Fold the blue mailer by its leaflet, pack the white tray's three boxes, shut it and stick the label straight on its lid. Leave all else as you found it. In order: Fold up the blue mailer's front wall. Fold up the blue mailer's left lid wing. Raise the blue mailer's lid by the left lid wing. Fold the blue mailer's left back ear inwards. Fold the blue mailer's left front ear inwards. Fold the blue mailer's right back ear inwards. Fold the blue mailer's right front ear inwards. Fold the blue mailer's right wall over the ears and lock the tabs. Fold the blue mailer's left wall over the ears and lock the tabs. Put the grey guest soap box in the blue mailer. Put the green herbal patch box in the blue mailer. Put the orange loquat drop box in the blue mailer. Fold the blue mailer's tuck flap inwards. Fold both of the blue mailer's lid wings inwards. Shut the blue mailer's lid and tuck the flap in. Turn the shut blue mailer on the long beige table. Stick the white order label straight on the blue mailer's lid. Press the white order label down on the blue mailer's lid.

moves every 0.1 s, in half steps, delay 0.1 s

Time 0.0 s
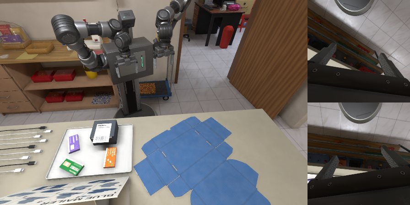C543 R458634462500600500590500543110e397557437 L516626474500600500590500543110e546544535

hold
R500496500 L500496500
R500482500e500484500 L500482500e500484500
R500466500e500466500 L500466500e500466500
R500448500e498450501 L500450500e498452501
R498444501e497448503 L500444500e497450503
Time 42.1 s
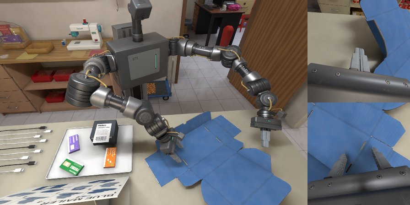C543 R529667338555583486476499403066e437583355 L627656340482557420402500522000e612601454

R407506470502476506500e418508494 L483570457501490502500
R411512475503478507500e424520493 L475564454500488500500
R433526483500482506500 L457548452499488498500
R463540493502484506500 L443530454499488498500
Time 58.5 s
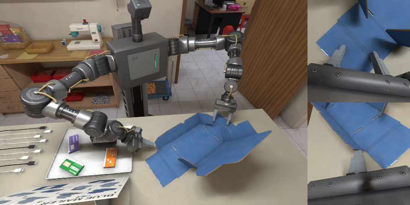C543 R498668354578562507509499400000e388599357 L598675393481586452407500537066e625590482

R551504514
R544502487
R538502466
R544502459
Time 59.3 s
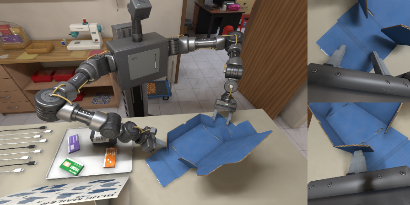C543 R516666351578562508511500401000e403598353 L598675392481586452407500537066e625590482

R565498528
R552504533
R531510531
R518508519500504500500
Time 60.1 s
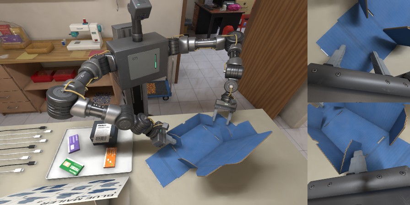C543 R524664351574568496491504400000e416594352 L598675392481585452407500537066e625590482

R436486398513564527500e510436513
R431494402514564529500e518444512
R425508407514564529500e525460509
R421518413514566529500
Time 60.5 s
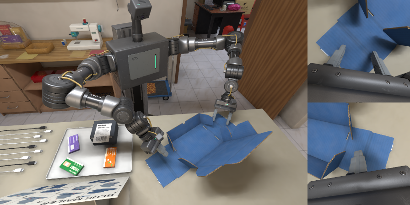C543 R512661333554580475451507413000e417583354 L598675392481585452407500537066e625590482

R416528417514566529500
R419530426511562528500
R446522450507542519500
R476512477
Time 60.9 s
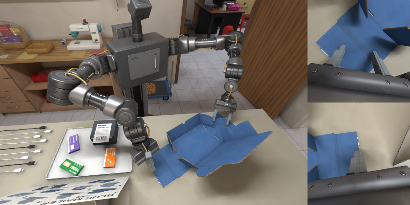C543 R497666318527590465419501441000e422580355 L598675392481585452407500537066e625590482

R495506493
hold
hold
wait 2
R502506495
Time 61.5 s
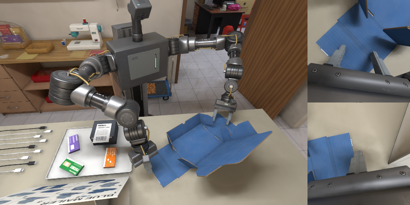C543 R495666317524590465417500444000e424580355 L598675392481585452407500537066e625590482

R503506492
hold
R503504497
hold
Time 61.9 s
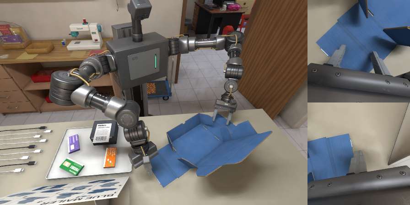C543 R495667316524591465417500444000e424580355 L598675392481585452407500537066e625590482

hold
R507528497
R511552496
R511558496501498502500
R509540496
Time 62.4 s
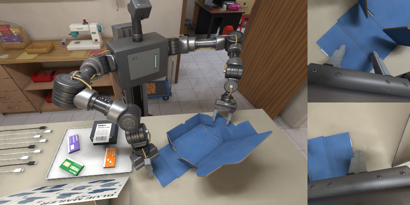C543 R496672316524591465417500444000e426583354 L598675392481585452407500537066e625590482

R512520504
R516510507
R516508507
R515506505
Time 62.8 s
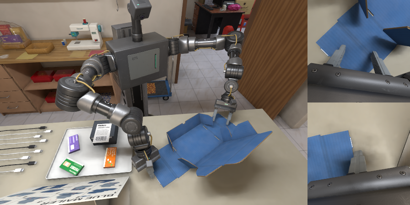C543 R498675317523591464417499444000e428586353 L598675392481585452407500537066e625590481

R512498502505500496500
R512488502507500491500e486490501
R512476502509500486500
R515468505510498483500
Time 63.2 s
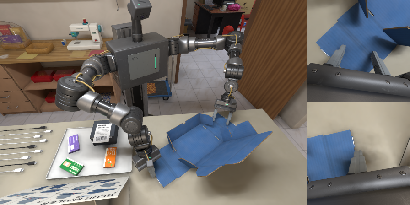C543 R499674317525591466417503444000e428586353 L598675392481586452407500537066e625590482

R519468510515498477500
R524468512519498471500
R530466516521498470500
R535468518516498476500
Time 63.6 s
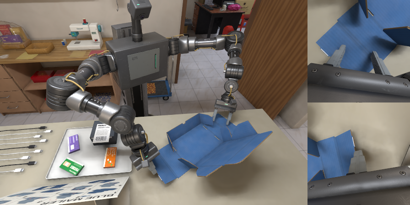C543 R500668319539589475419520445000e420585353 L598675392481586452407500537066e625590481

R541470522505498491500
R547476527496500506500
R548482528490500517500
R544486525488500520500
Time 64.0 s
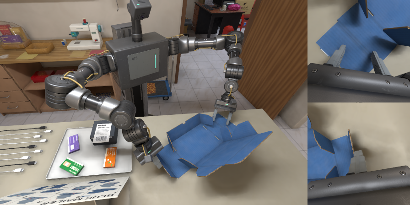C543 R507662323542588477420524445000e419583354 L598675392481586452407500537066e625590481

R541492522493498514500
R538498519497500508500
R524512512500500500500
R512524504504500494500
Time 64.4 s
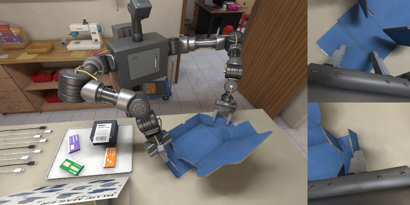C543 R514660328535590473418514444000e431579356 L598675392481585452407500537066e625590482

R498540494515500479500
R494546491524500467500e424564481
R489554489528500461500e414576483
R494546491524500463500
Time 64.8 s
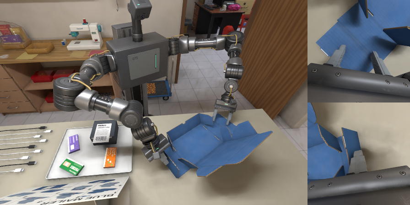C543 R513666327547586481421532447000e425586353 L598675392481585452407500537066e625590482

R500522496518500474500
R509494501510500483500
R519470510
R527456515
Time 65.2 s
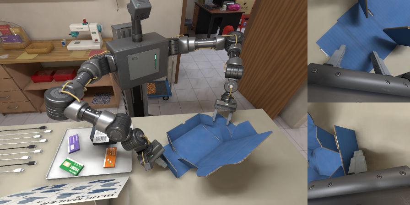C543 R513669327560579490428549451000e415595352 L598675392481586452407500537066e625590482

R536448520499498503500
R542448524496498506500
R550450528491498514500
R553454531485500523500
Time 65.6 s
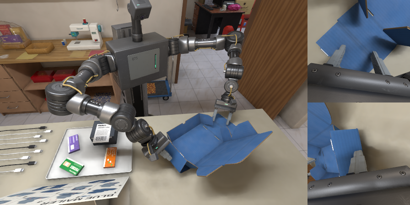C543 R518659331559580489427547450000e418590352 L598675392481585452407500537066e625590482

R558458533483500528500
R559466535481500529500e615428534
R561482536484500524500
R561498536488500518500
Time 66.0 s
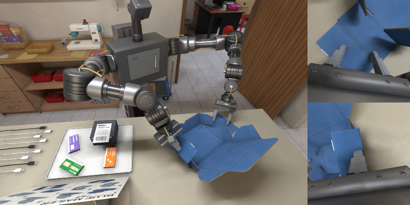C543 R528652338545587480421528446000e436578356 L598675392481585452407500537066e625590482

R556514534
R547522527498500505500
R527520515
R509512501500500500500
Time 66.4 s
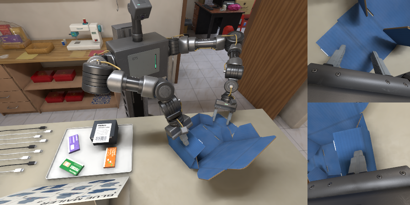C543 R538653344539589476419521445000e451575361 L598675392481585452407500537066e625590481

R477496479504500494500
R445486459510500487500 L499518496502500499540
R416496439516500476500 L500506496502500499540
R399518428521500470500e338552461 L500488496504504499540
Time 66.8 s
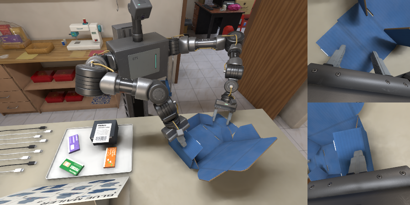C543 R532652340544587479420527446000e445575359 L598675392481585452407500537066e625590481

R392548422519500473500e342570470 L499458487509516494538
R399558430515500479500e373568483 L500428478513532489500
R433544456 L500412474518540484500
R469518482502500495500 L499412475519542484500
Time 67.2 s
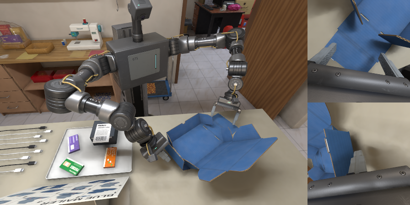C543 R513660327558581489426546450000e418587353 L598666390479589460413502549110e622584478

R496502500499500498500 L483422468521542483500
L470440462521544483500e420446407
L446468455519544484500
L433490456518540486500
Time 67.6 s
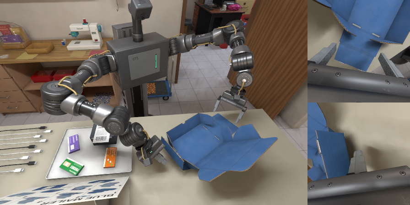C543 R512661326559580489427547450000e413589353 L594652383480596478431502572110e610571463

L450502470513526490500
L478504487
hold
hold
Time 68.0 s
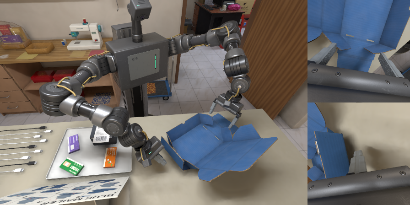C543 R511661325559580489427547450000e413590353 L586652378483598489442499582110e597568449

hold
hold
hold
R499498503 L499498503
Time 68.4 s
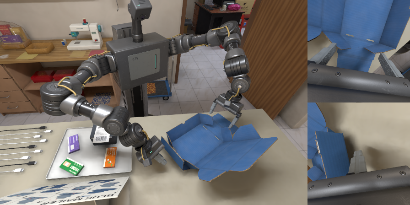C543 R511661326559580489427547450000e413590353 L586652378483598488442499582110e597568449

R497498503
L499498503
hold
hold
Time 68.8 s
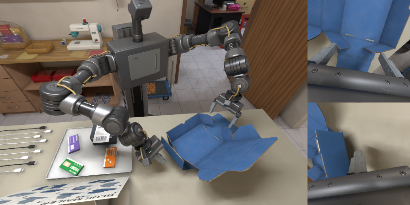C543 R511661326559580489427547450000e412589353 L586652379483598488442500582110e598568450

hold
L499510498500494500500
L497520497500488500494
L496524500
R505498502 L495520504500494500481
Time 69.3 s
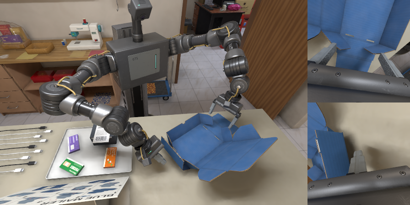C543 R511661326559580489427547450000e412589353 L586653378483598488439499580110e598569449

R531492518 L498514505
R554484534500498500522 L498510505500496500493
R558480537 L500508500500498500500
R540482525500500500540 L502508499500500500493
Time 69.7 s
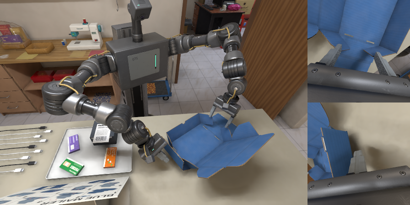C543 R516659329559580489427547450000e417589353 L585656379484598487437500578084e599571450

R528486517502500499538
R523490515503500497540 L497508499500500500488
R523492515502500495530 L498510501
R521498515502500495500 L500512500500500500484
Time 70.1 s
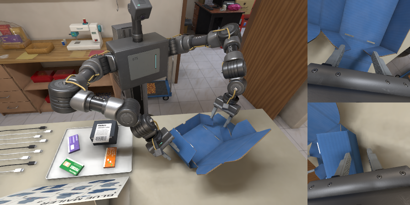C543 R522656333559580490428548450049e421587353 L585657379484598487437500577064e599571450

R514500509 L500516500
R506502504502500499500 L500516500500500500483
L500520500
L500520500500500500490
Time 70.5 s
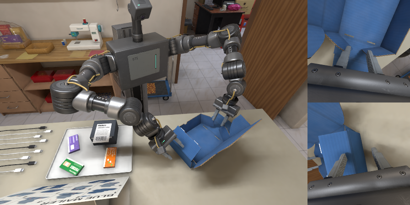C543 R525656335561579491429550451065e423588353 L585658379484598487436500577034e600572449

L500522500
L498518501
L498512501
hold
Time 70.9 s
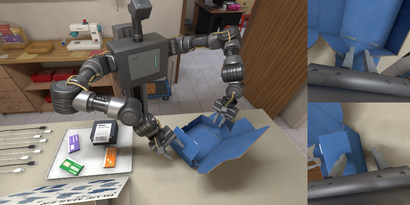C543 R525656335561579491429550451065e422588353 L585662379484598487436500577024e600574449

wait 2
R502500499
R503500501
hold
R503498501
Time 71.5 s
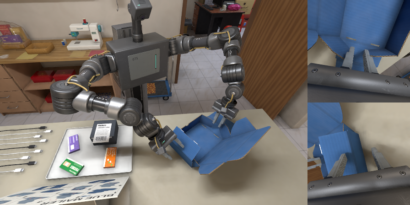C543 R525656335561579491429550451065e423588353 L585662379484598487436500577024e600574449

hold
hold
R500500500500500500460
R500500500500500500460
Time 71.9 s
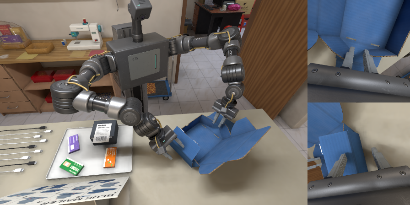C543 R525656335561579491429550451065e423588353 L585662379484598487436500577024e600574449

R500500500500500500460
R500502500500500500472
hold
hold
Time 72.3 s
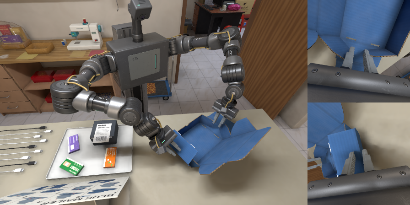C543 R525655335561578491429550451020e423588353 L585662379484598487436500577024e600574449

R503496503498496505480e512482504
R511482506494492511500
R501482497494490511500 L502494499
R474498478497494503500 L503478501
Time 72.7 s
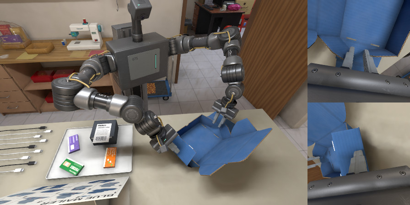C543 R526653336559581491428546448000e425585353 L585662379484598487436500577024e600574449

R442526456501498497500 L500462500
R424546444 L495454498
R436546452 L496460500500500500540
R464528475 L501474504500498500540
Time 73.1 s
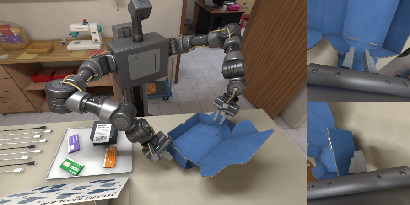C543 R516659328559580492430546446000e419587353 L585656379484598487436500577024e600571450

R493508494500500500500 L503486507501498502540
R503498501 L502492510501498502540
L499490509500498500540
L497490508500496500537
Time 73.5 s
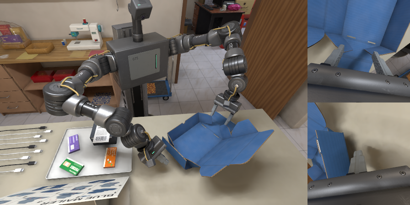C543 R514661326559580492430547446000e415590353 L585653380484598487436500576080e600569451

L498490505
L500496504
hold
hold
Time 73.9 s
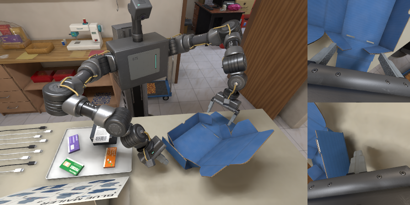C543 R513661326559580492430547446000e415590353 L585651381484598486434500575110e600568453

hold
L500512500
L502524499
L502528499
L500522500499500498497
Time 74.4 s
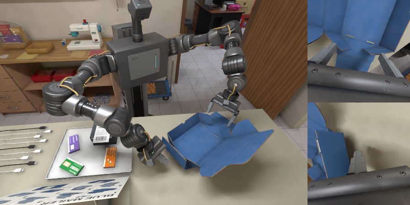C543 R513661326559580492430547446000e415590353 L585653381484598486434500575110e601569452

L499514503
R504498505 L495508504
R530492521 L496506506501498502491
R553486537500500500522 L496506506501498502480
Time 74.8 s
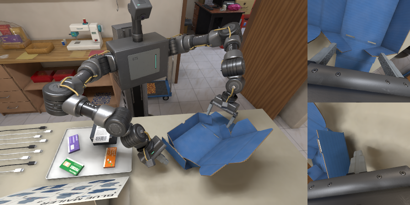C543 R514660326559580492430547446000e415590353 L585656381485598486434501575110e601571452

R556482538e544482502 L498508505
R539480528500500500540 L499510503500498500465
R527484519501498497528 L498510501
R522490517503498497534 L499510498499500498476
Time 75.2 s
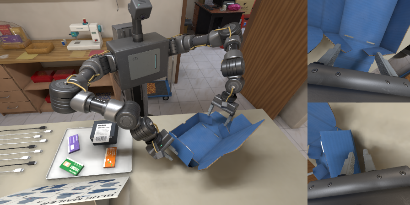C543 R522657332559580492430547446031e422587353 L584657382484598486433500575082e602571453

R522494517505500496500 L499512498
R521498515503500497500 L500514500500500500484
R514500509501500497500 L500516500
L500518500501500502491
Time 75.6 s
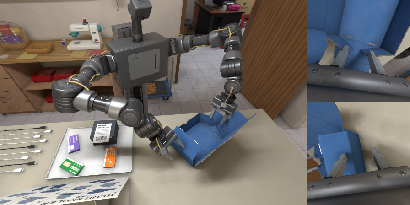C543 R526656335561579494431549447065e424587353 L584658382485598486433501574044e602572452

L500520500
L500522500
hold
hold
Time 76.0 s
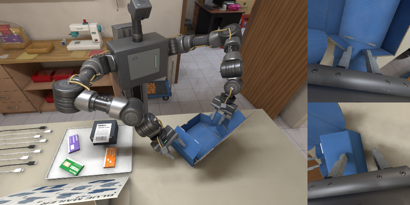C543 R527656336562579494431550447065e425587353 L584659382485598485433501574034e603573452

hold
hold
hold
R502504495
hold
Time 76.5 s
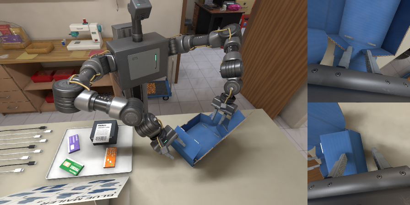C543 R527656336562579494431550447065e425587353 L584659382485598485433501574034e603573452

hold
hold
L498518501503500501493
hold
hold
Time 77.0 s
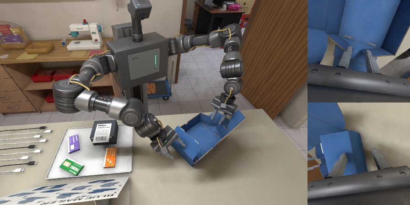C543 R527656336562579494431550447065e425588353 L584659382485598485433501574033e603573452

hold
R510502503506500493500 L499514498503502501495
R522504513514500481500 L499516498
R531506520518500476494
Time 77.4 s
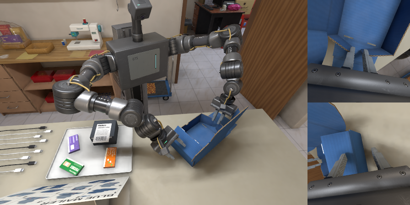C543 R528656336564577496433553448065e424588353 L584660382485598486433501574021e603573452

R532506522517500478500
R531506520509500490488
R529506519497500503500 L499512498501500502500
R529510519483500522503
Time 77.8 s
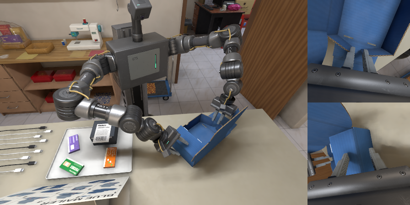C543 R534657340572570502439564453053e423595351 L584660382485598486433501574021e603573452

R524512516468500538500e594428521
R520516512460502546504 L500512500
R517518504460502546500
R514522497464502540500
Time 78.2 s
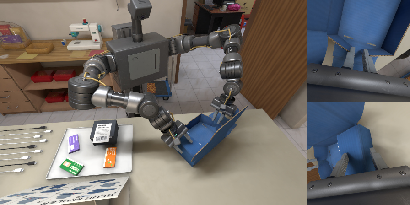C543 R538659343555583486427539443057e438585355 L584660382485598486433501574021e603573452

R512522491468502534500
R506522489472502528495
R505524490477502522500
R502528488484500515488
